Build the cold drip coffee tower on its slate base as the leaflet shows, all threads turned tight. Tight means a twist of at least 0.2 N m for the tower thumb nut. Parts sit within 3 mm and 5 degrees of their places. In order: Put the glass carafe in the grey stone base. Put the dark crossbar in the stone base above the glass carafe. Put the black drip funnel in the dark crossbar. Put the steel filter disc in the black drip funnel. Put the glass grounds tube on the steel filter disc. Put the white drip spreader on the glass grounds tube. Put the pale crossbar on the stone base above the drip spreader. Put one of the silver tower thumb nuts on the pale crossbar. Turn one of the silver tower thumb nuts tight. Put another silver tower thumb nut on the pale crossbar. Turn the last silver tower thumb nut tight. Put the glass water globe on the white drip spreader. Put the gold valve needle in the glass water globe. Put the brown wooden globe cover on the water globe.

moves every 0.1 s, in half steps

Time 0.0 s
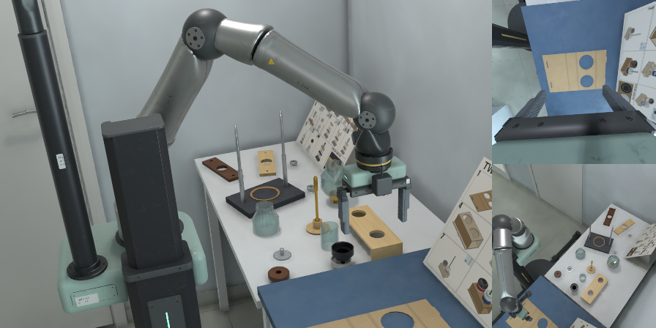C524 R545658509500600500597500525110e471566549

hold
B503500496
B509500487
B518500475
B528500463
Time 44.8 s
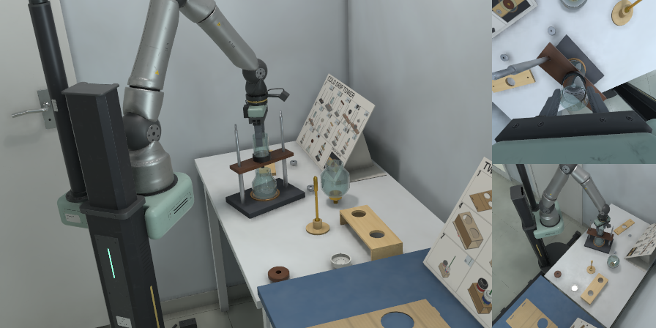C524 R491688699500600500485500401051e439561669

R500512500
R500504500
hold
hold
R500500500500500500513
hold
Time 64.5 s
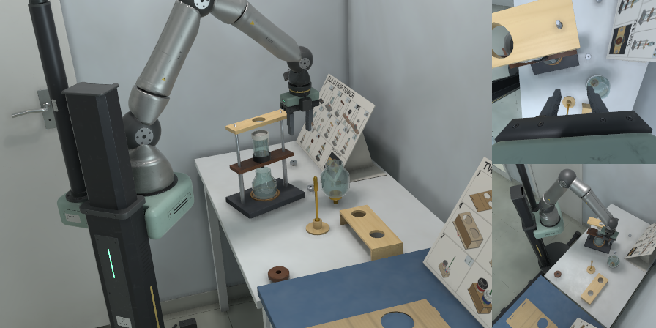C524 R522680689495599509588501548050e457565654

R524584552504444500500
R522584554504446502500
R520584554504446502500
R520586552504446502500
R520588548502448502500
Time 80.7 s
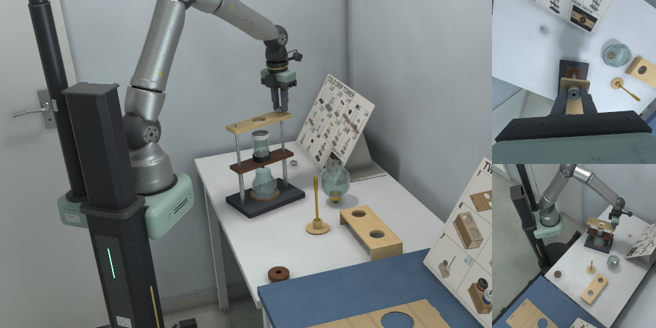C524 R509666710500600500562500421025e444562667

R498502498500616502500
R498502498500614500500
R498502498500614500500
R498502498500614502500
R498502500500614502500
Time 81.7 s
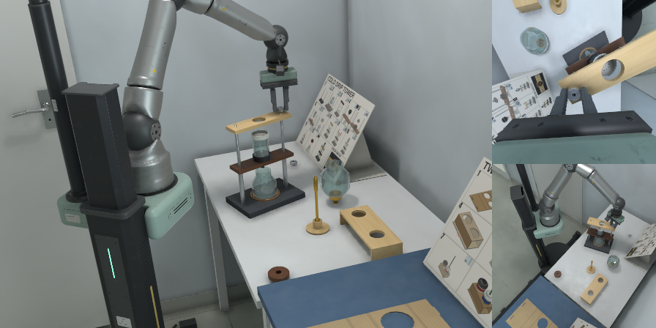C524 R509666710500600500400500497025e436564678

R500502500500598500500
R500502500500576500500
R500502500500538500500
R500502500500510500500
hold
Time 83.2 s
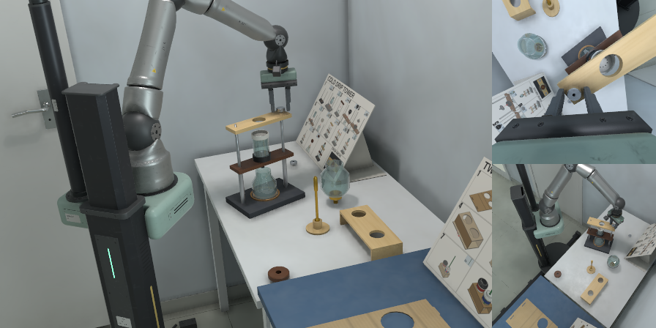C524 R509667710500600500401500487037e436564678

R500500500500386500500
R500500500500386500500
R500500500500386500500
R500500500500386500500
R500500500500386500500
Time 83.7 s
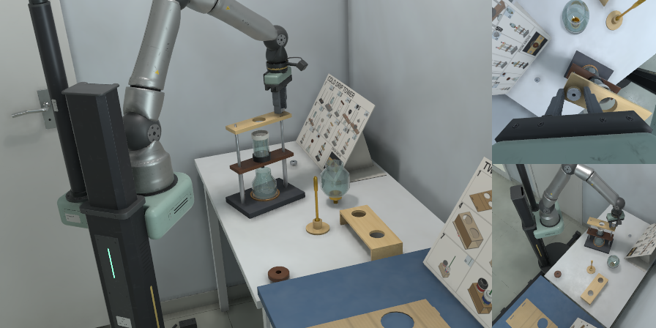C524 R509667710500600500467500406037e440563672

R500500500500386500500
R500500500500386502500
R500500500500386500500
R500500500500386500500
R498500500500386500500
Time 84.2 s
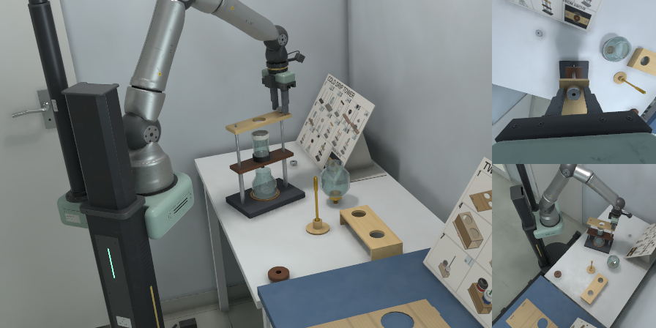C524 R509667710500600500569500428037e444562667

R500500500500386500500
R500498500500388500500
R500500500500388500500
R500500500500386500500
R500500500500386500500
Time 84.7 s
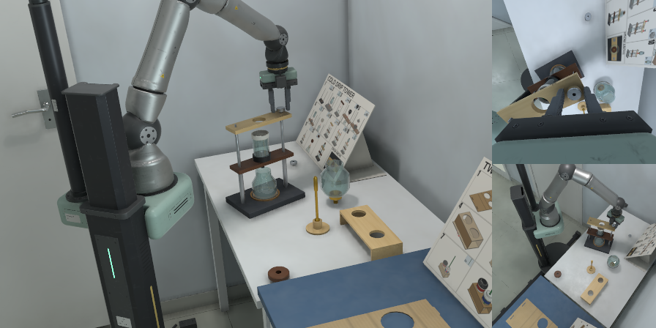C524 R509666710500600500596500528037e447562662

R500500500500386500500
R500500500500386500500
R500500500500386500500
R500500500500386500500
R500500500500390500500
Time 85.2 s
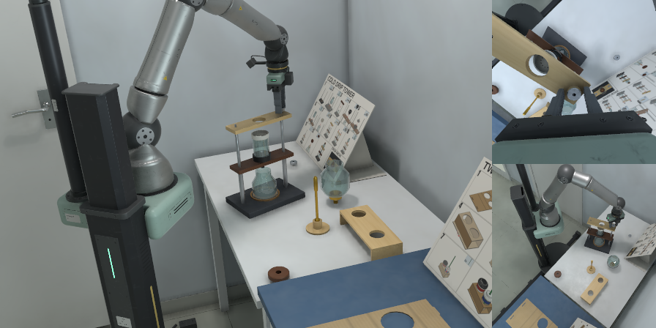C524 R509666710500600500519500598037e451562657

R500500500502402500500
R500500500502424500462
R500500498500462500500
hold
hold
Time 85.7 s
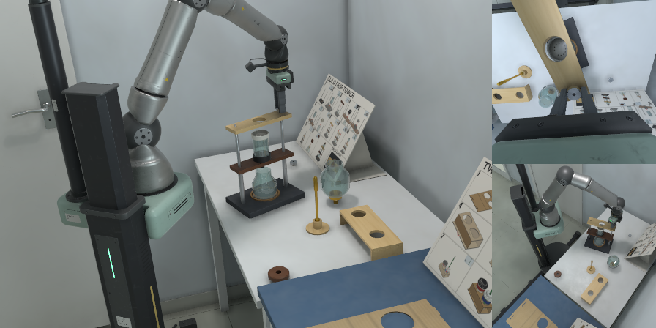C524 R509666710500600500474500597026e453562654

R500502500500514500500
R500502500500548500500
R500502500500580500500
R500502500500600500500
R500502500500612502500
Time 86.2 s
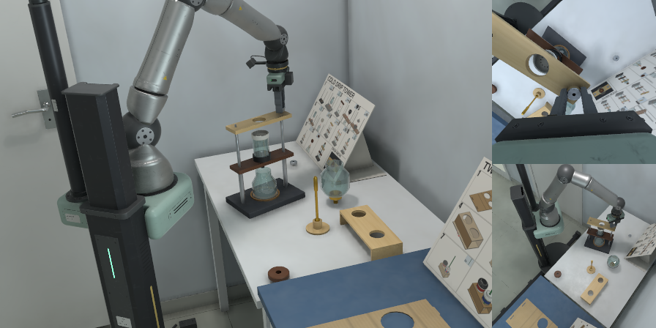C524 R509666710500600500538500593026e451562657

R500502498500614502500
R500502498498614500500
R500502498498616500500
R500502498500616500500
R500502498500614500500
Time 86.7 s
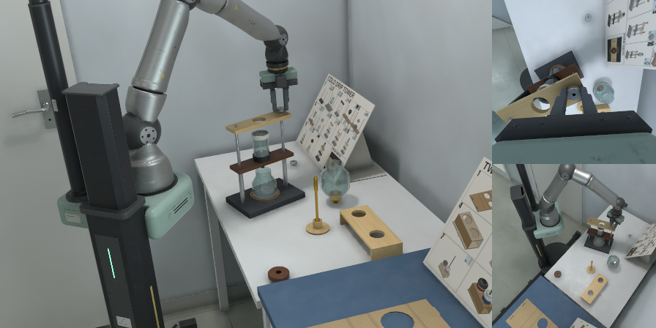C524 R509666710500600501600500508026e447562662

R500502498498614502500
R500502498498616502500
R500502498500614500500
R500502498500614500500
R500502498500614500500
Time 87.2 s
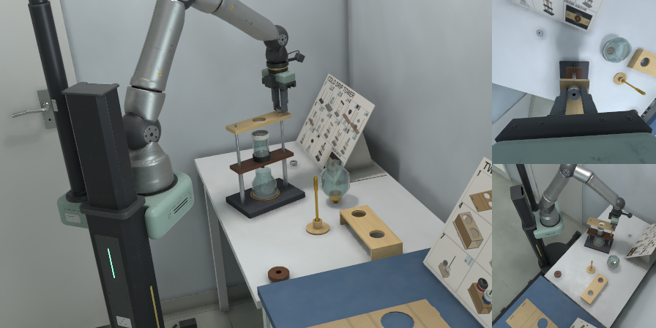C524 R509667710500600500552500415026e444562667

R500502498500616500500
R500502498500614500500
R500502498500614502500
R500502500500616502500
R500502498498614500500
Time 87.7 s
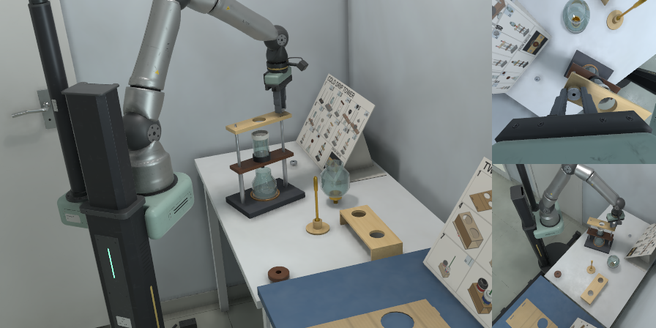C524 R509667710500600500447500415026e440563672

R500502498498614500500
R500502498500614500500
R500502500500614500500
R500502500498614500500
R500502498498610500500
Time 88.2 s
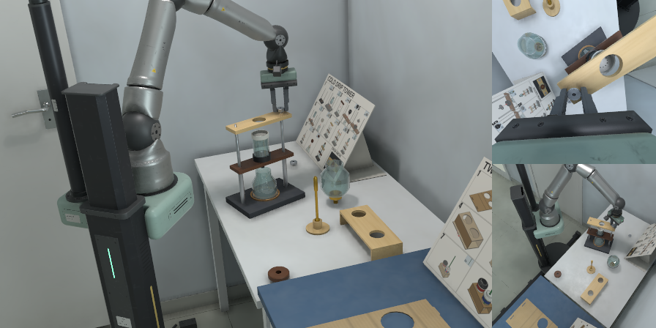C524 R509667710500600500400500508026e436564679

R500502498500598500500
R500502500500574500500
R500502500500538500500
R500502500500512500500
hold
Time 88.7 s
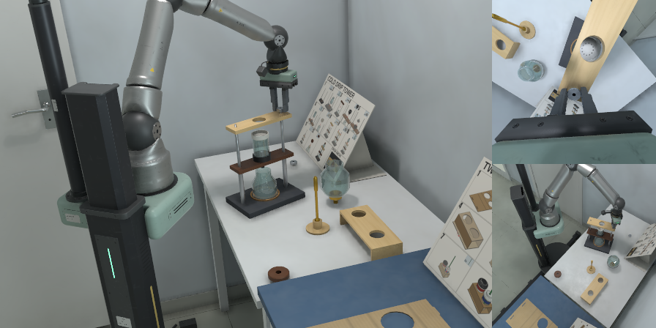C524 R509667710500600500414500551026e433566683

hold
R500502498500498500512
hold
R500500500
hold
R500500502500486500500
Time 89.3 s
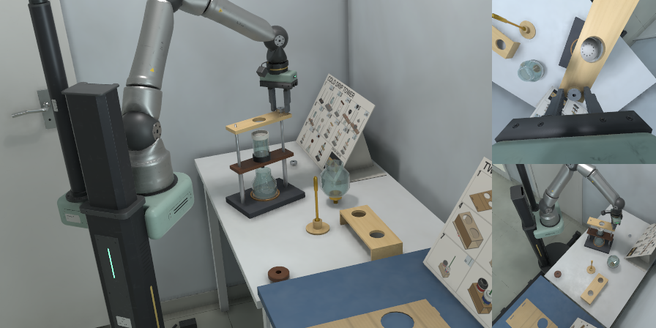C524 R509667710500600500414500550038e433566682

R500500500500452500500
R502500500500422500500
R500500500500400500500
R500500500500390500500
R500498500500386500500
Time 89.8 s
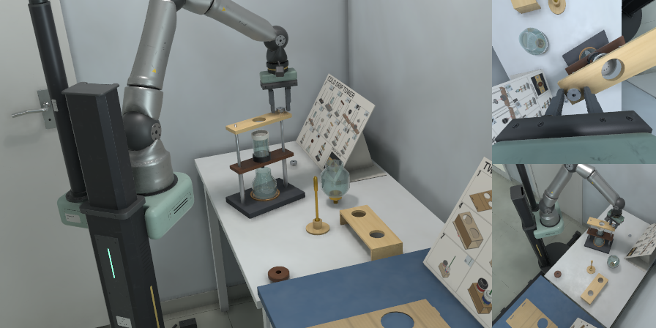C524 R509667710500600500403500477038e437564677

R500498500500386500500
R500500500500386500500
R500500500500386500500
R500500500500386500500
R500500500500386500500
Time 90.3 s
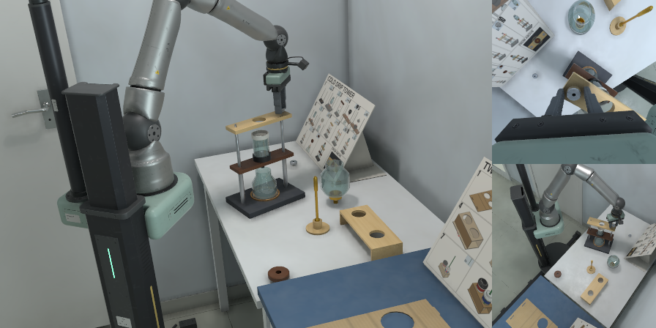C524 R509667710500600500477500403038e441562671

R500500500500386500500
R500500500500386500500
R500500500500386500500
R500500500500386500500
R500500500500388500500
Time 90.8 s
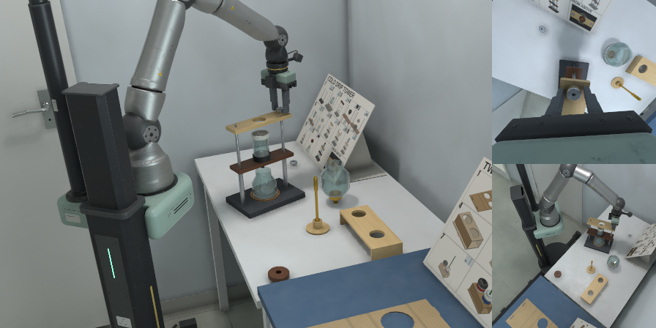C524 R509667710500600500576500436038e445562666

R500500500500388500500
R500500500500386500500
R500500500500386500500
R500500500500386500500
R500500500500386500500
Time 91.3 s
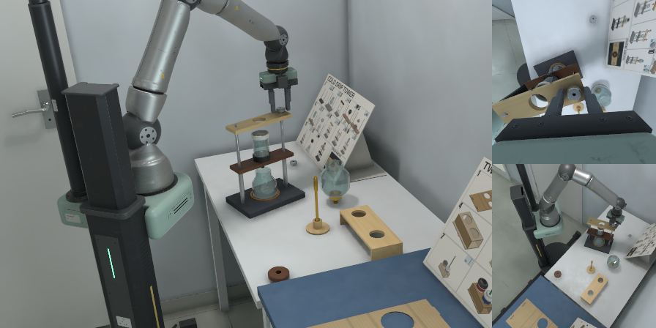C524 R509667710500600500592500538038e448562661

R500500500500386500500
R500500500500386500500
R500500500500386500500
R500500500500390500500
R500500500500402500500
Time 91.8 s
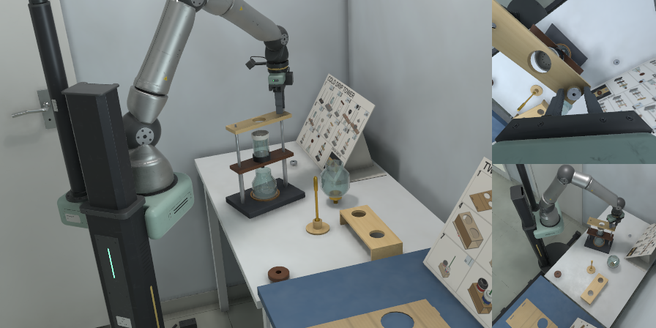C524 R509667710500600500509500600038e452562656

R500500500500426500462
R500500500500462500500
hold
hold
R500502500500514500500
